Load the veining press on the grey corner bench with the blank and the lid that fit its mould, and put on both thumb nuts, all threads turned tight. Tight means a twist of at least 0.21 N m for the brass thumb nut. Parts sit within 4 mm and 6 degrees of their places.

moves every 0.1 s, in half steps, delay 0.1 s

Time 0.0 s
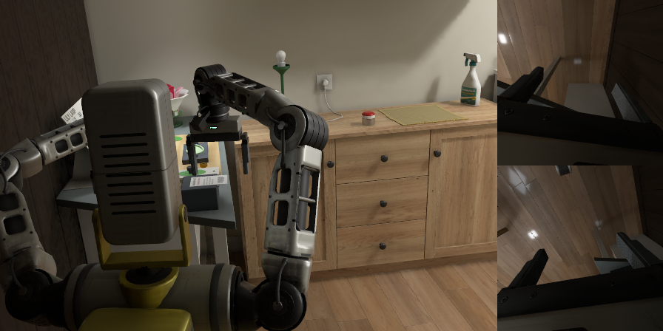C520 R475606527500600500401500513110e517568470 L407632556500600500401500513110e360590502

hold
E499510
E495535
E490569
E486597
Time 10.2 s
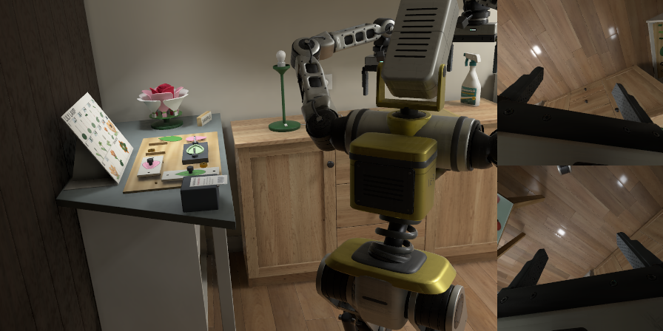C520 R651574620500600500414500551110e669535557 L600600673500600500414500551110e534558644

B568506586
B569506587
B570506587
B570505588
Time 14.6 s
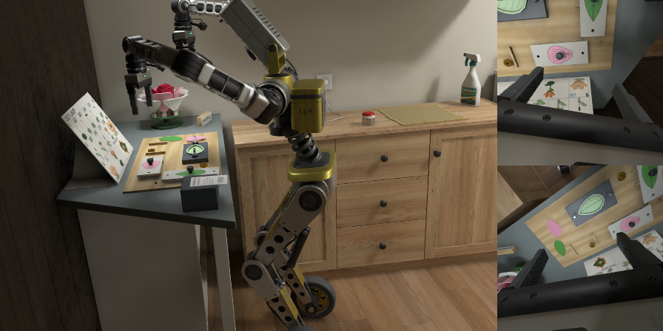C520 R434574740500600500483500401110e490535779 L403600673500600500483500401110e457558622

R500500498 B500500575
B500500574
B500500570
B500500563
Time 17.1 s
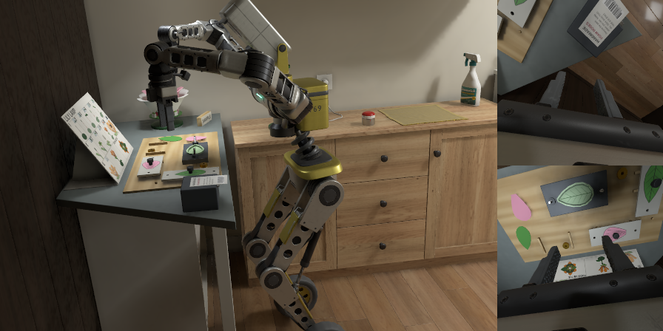C520 R420601735497600500510500400067e460554798 L432600613500600500549500413046e501559595

R475572593502508502500e507566569
R477572593502510500500e510570566
R475572591502510500500e513572560
R475572591502510502500e518572555 L500500500500498500500
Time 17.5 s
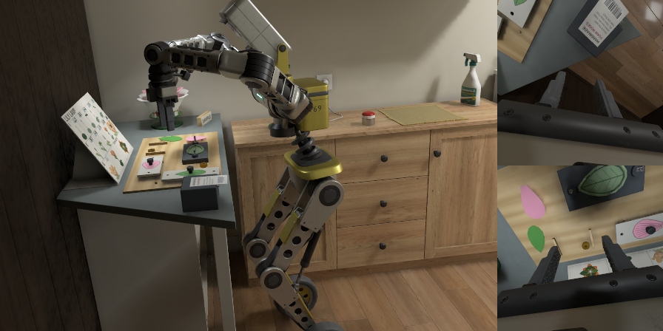C520 R415617755496600501503501400067e462569812 L432600613500600500549500413046e501559595

R477574593502510502500e524568549 L500500500
R477572593502510502500e525568543
R475572591502510502500
R476572589502510502500
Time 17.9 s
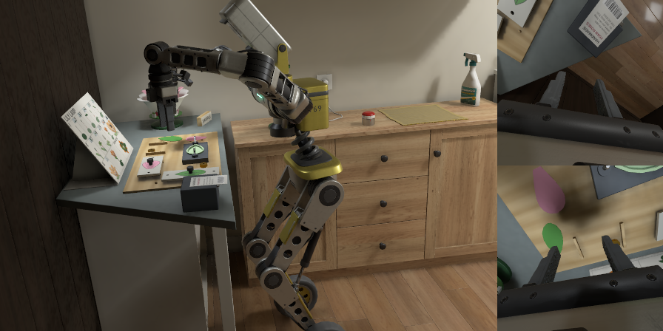C520 R410631772495600502497501400067e466581820 L432600613500600500550500413046e501559595

R477570581502508502500e522546521
R482564570502508502500
R488554544
R494542519
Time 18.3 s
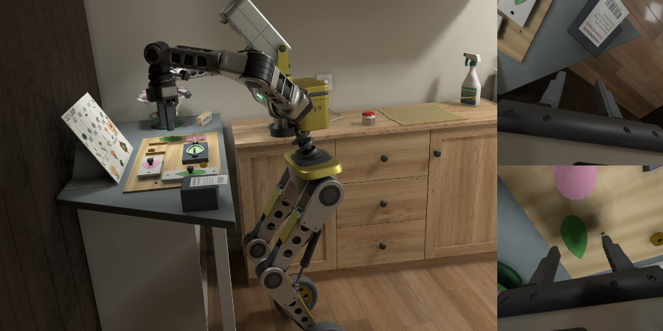C520 R405647791494600503489502401067e472591825 L432600613500600500550500413046e501559595

R499524506502502500500
hold
R500500498
hold
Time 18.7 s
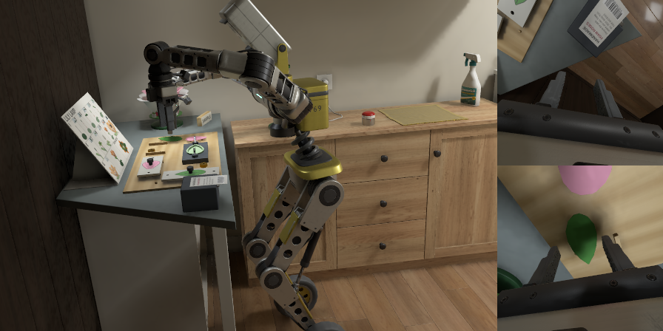C520 R405652792494600503488503401067e472592825 L432600613500600500550500413046e501559595

hold
hold
R495514497504500499497
R491528496509500498500
R493532496509500498497e480502489
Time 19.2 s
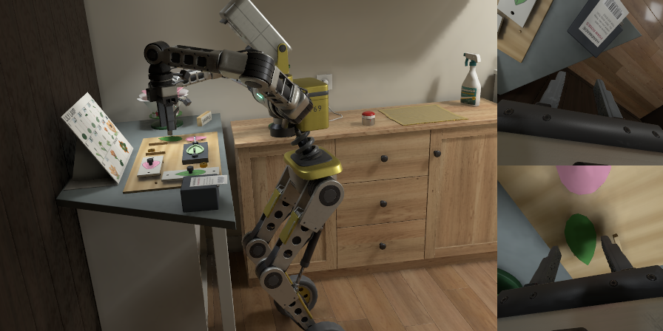C520 R404655792494600506489506401064e469591824 L432600613500600500550500413046e501559595

R496526499507500497500e485508493
R498522502e493506496
R498520502
R498512502
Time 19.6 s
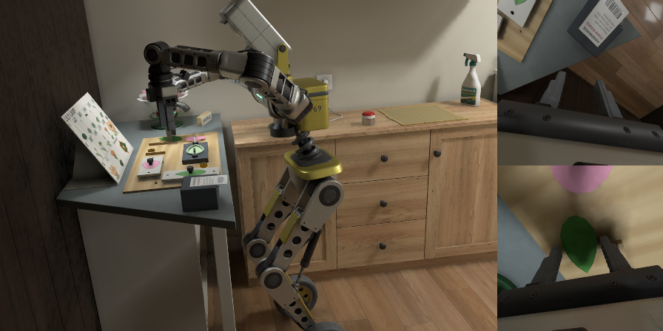C520 R403660792495599509489509401062e467592823 L432600613500600500550500413046e501559596

hold
hold
R502500500500500500497
hold
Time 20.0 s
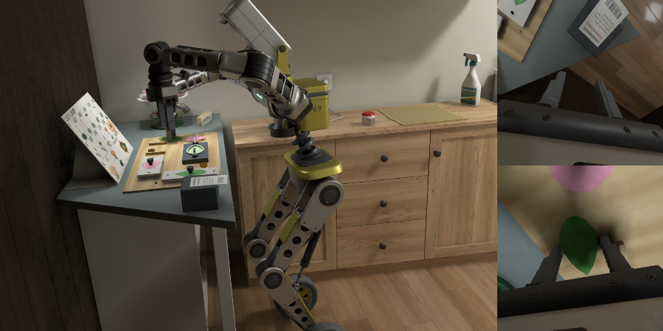C520 R403660792496599509489509401059e467593823 L432600613500600500550500413046e501559596

R500500500500500500497
hold
R500500500500500500497
hold
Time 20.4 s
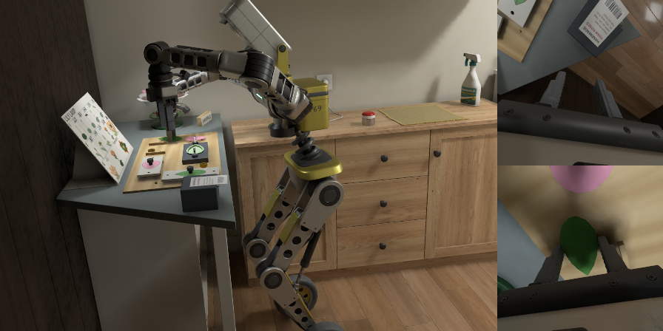C520 R403660792495599509489509401055e467593823 L432600613500600500550500413046e501559596

R500500500500500500497
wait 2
R500478500500502500500
R500452498500506500500
R504430493500516500500
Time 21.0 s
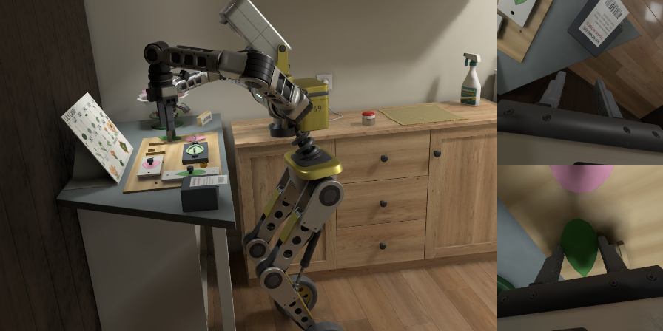C520 R403657792496599509488509401055e467592823 L432600613500600500550500413046e501559596

R510424484500528500500
R527446453498540500500
R543474422496548499500
R550492405494550499500e483480486
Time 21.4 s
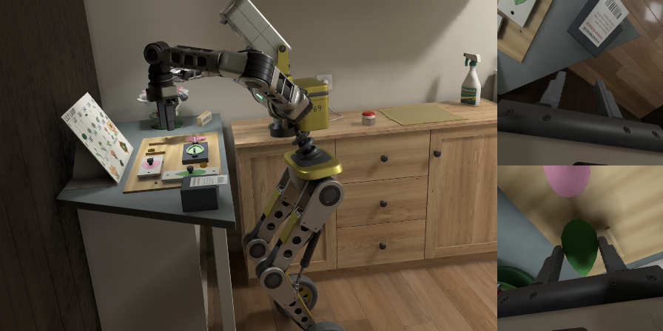C520 R407644785498600509465508407055e466589822 L432600613500600500550500413046e501559596

R553500401494552499500
R553500401494552499500
R553502401494552501500
R553500401494552501500
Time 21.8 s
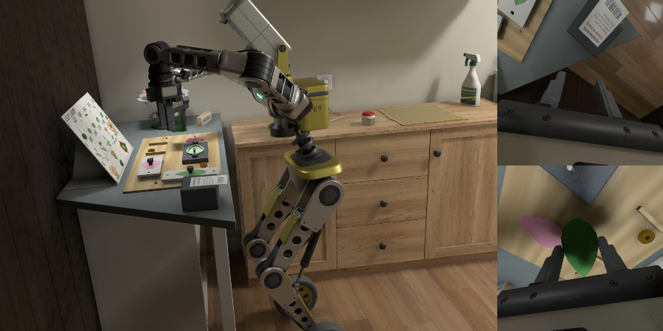C520 R418644764501600506433505426055e461585817 L432600613500600500550500413046e501559595

R551500401494550501500e462476461
R551500401496550501500e459468454
R551502403495552503500e459468447
R546512414495548503500e461478446
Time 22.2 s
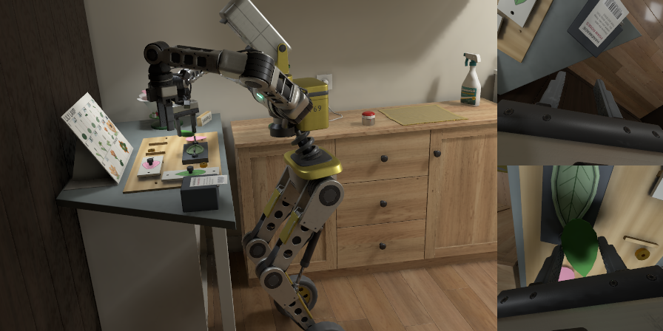C520 R430644743501600503410502455055e452579807 L432600613500600500550500413046e501559595

R536526430496542501500e464490451
R520534457496530501500e475500466
R508534481498516502500
R503524497498506500500
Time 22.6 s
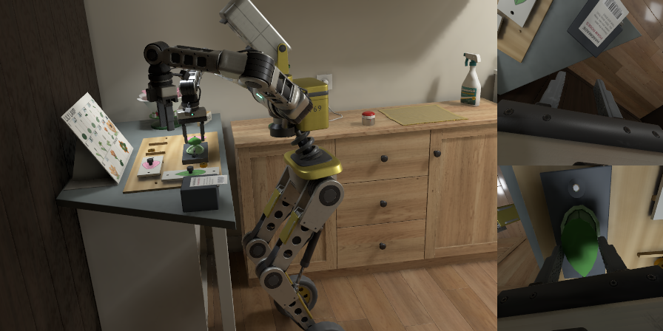C520 R436649730500600500402500481055e446578799 L432600613500600500550500413046e501559595

hold
hold
hold
R496506501
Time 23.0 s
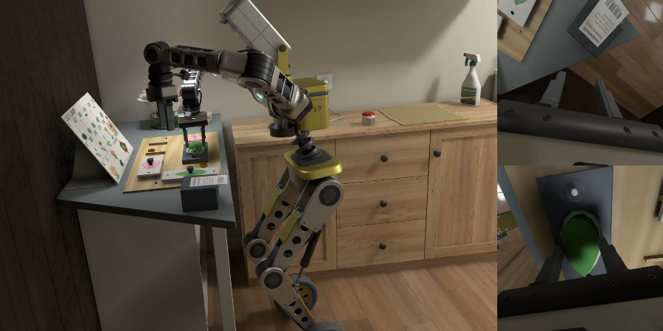C520 R437652730500600500402500482055e446579799 L432600613500600500550500413046e501559595

R494512501
R494516501
R496516499
hold
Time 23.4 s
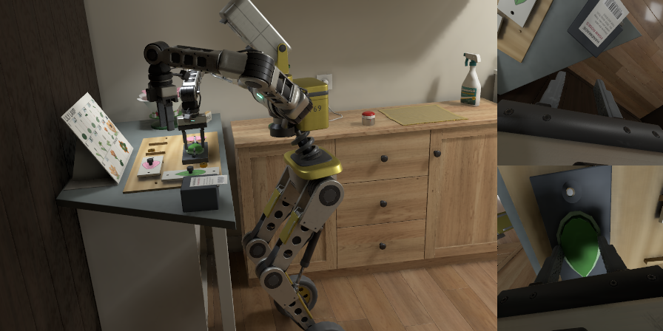C520 R435655730500600500402500482055e445580799 L432600613500600500550500413046e501559595

R500504500500500500513
hold
hold
hold
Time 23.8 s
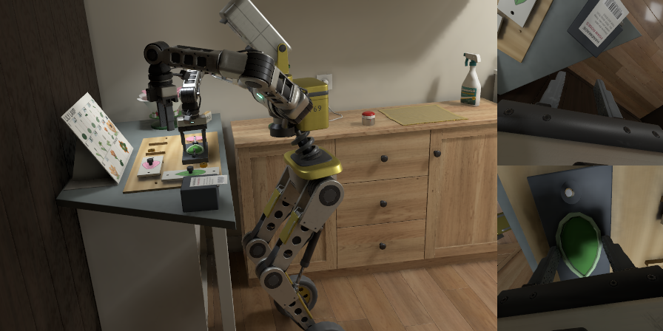C520 R435655730500600500402500482068e445580799 L432600613500600500550500413046e501559595

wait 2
R500478500 L502512517500492500500
R500454500500500500478 L504526536500482498500
R500436500 L506542555500470498500
R499428504 L505552569500462498500
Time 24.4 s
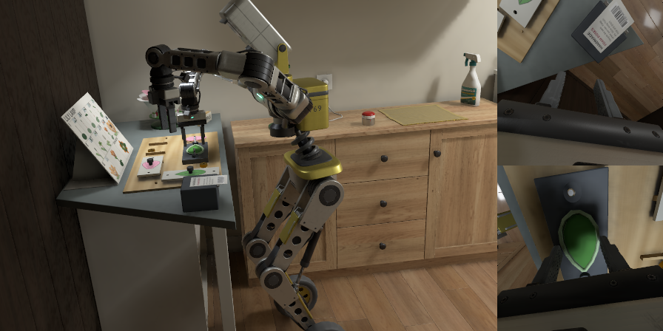C520 R435647730500600500402500482046e447577800 L433605620501600500561500420046e500559596

R490428518e525474518 L506558579502458500500e484492515
R478438540 L509562586502454500500e481488520
R466464568 L509564588502452498500e474490525
R454488586 L509564588502452498500
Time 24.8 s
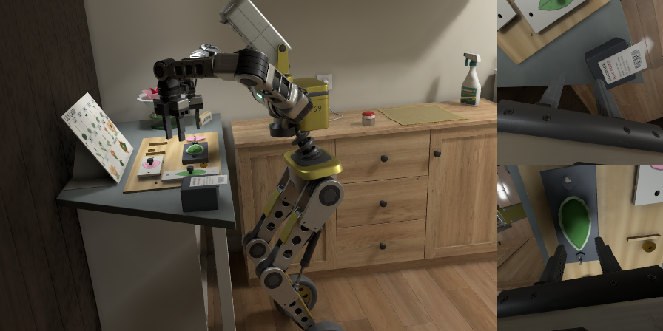C520 R431634738500600499402500482046e453575807 L434618638501600501583500444046e495557600

R450500595502500500500 L507564588502452500500
R449502597 L507564586502454500500
R449500597 L507564586502454498500e456492549
R449500597 L508564584502454498500e456490558
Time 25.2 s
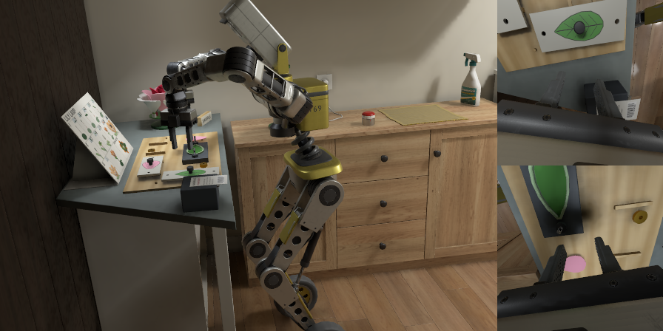C520 R420634759500600500402500482046e462583818 L436633657501600502597500476046e486556609

R453500590 L507560576502458500500
R457500578 L507556559502464500500
R468500560 L502548535502476500500
R478500544 L501536515502486500500e482516508
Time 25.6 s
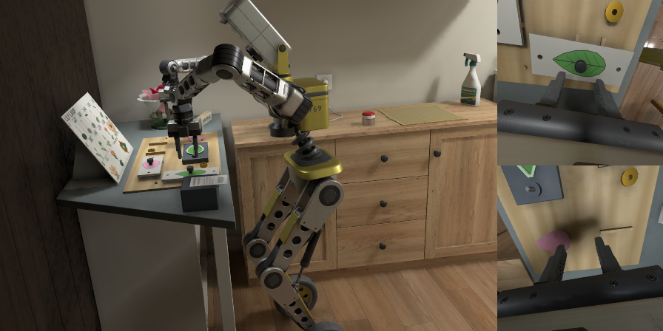C520 R411634776500600500402500482046e467587822 L437645670500600503600500502046e478556619

R489500522 L500520502e490514498
Le497506495
L500500500
R500500500
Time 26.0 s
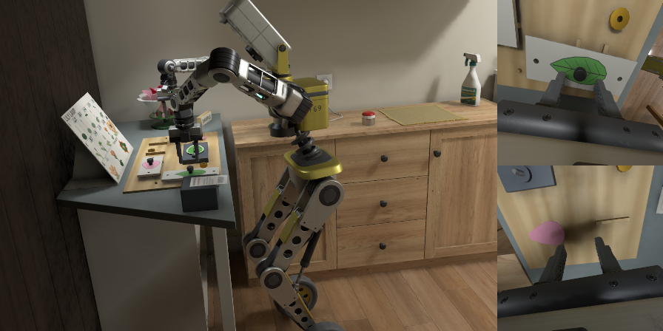C520 R410634779500600500402500482046e467587822 L437647670500600504600500504046e477558619

L500504500
L498520500498500500500
L498536500e483524504
Re500494498 L498540502498500502500e481534496
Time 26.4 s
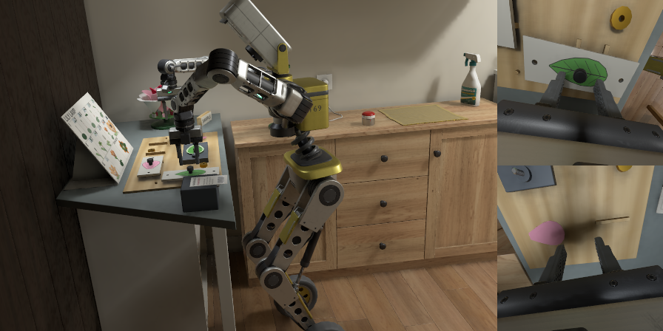C520 R410634779500600500402500482046e467587822 L437651670500600503600500504046e475560619

L500536502
L502520500
L500508500
hold
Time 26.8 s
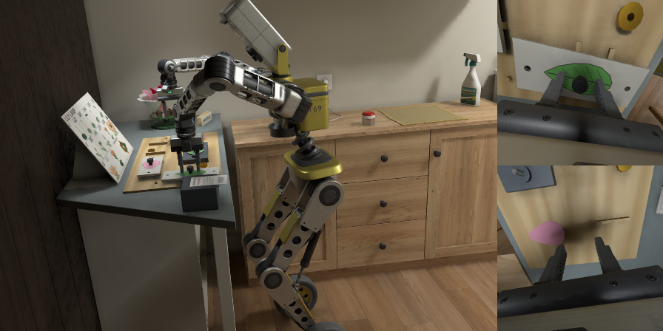C520 R410634779500600500402500482046e467586822 L437656670499600502600500504046e473564619

L500500500500500500460
L500498500500500500460
L500498500500500500460
hold
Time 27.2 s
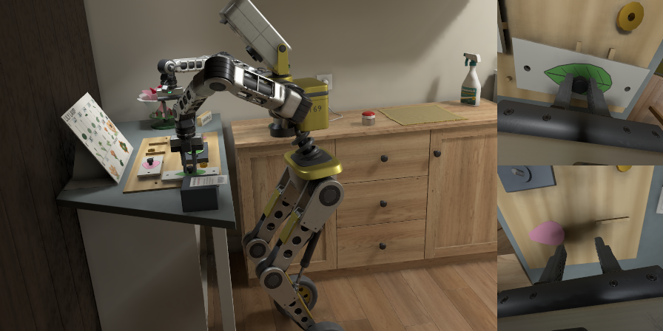C520 R410634779500600500402500482046e467586822 L437656670499600502600500504023e473564619

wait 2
L500476500500502500500
L500452500500506500500
R500500500 L500430502500518500500
L499418504500530500500
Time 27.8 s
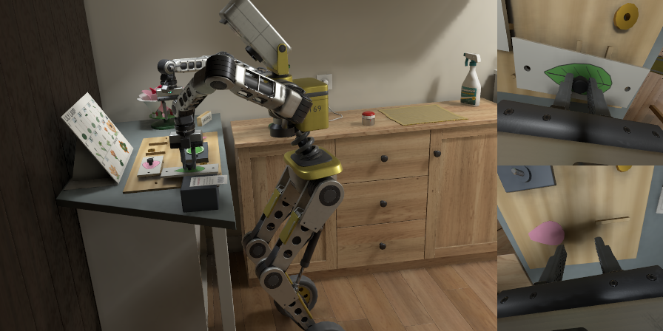C520 R410634779500600500402500482046e467586822 L437650670500600502600500501023e476561617

L500416518500542500500
L501426539498552500500
L498454569498560500500e479490547
L499480594500562500500e464500568
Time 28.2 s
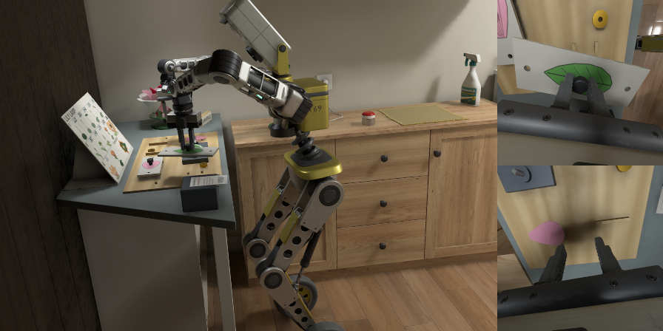C520 R410634779500600500402500482046e467586822 L437635674500600502596500473023e478558618

L498496606500562500500e458510577
L498500606500562500500e459518581
L498500606500562502500e464520584
L498500606500560502500e470522586
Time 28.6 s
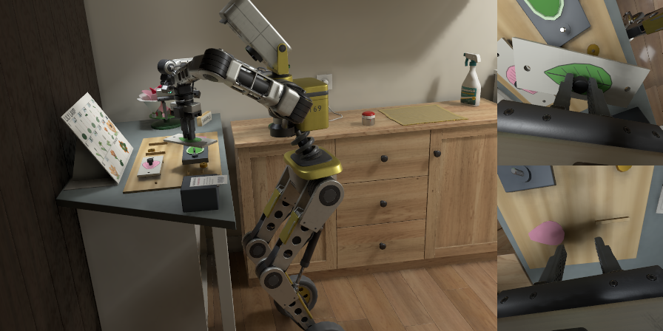C520 R410634779500600500402500482046e467586822 L436632698501600501569500428023e468561638

L498498606500560502500e476524589
L497498604500560502500e481528590
L498500600502558500500e488530590
L498504588502552500500e496526581
